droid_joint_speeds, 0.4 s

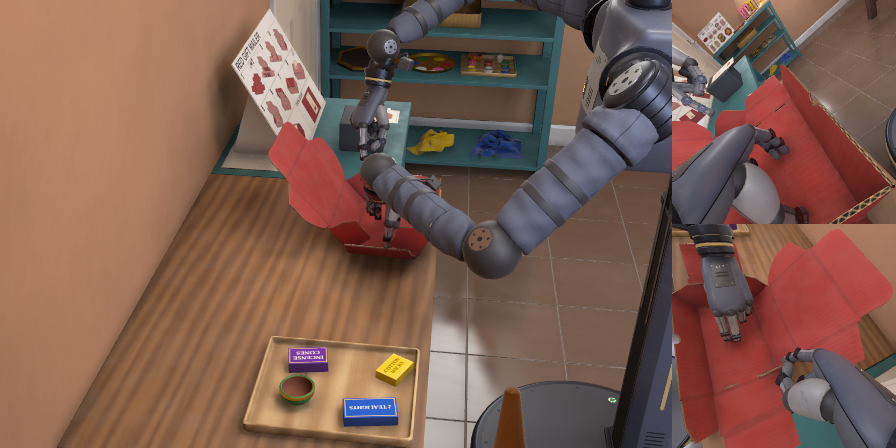R joints 97 47 -120 91 113 -47 -4, 513 -205 912, -41 -1 -91, 70 64 -32, 0, tips 33 78 95, 29 110 122, 5 40 64, -10 38 59, -22 38 55. L joints 42 22 -59 86 72 -66 -46, 478 -4 817, 0 -1 -100, 2 100 -1, 69, tips 16 -3 124, 24 -87 125, 6 -88 125, -10 -40 64, -21 -39 57. Torso joints 729. Base. Camera 361 1552 1763, 13 -85 -51, -99 -15 0

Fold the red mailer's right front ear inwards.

[0.00, 0.75, -0.14, 0.87, -0.78, 0.70, -0.81, 1.00, 0.000, 0.000, 0.000, 0.000, 0.000, 0.000, 0.000, 0.000, 0.000, 0.000, 0.000, 0.000, 0.000, 0.000, 0.000, 0.01, 0.01, -0.02, -0.02, 0.02, 0.02, -0.01, 0.29, 0.000, 0.000, 0.000, 0.000, 0.000, 0.000, 0.000, 0.000, 0.000, 0.000, 0.000, 0.003, -0.001, 0.001, 0.003, 0.005, 0.000, 0.000, 0.000]
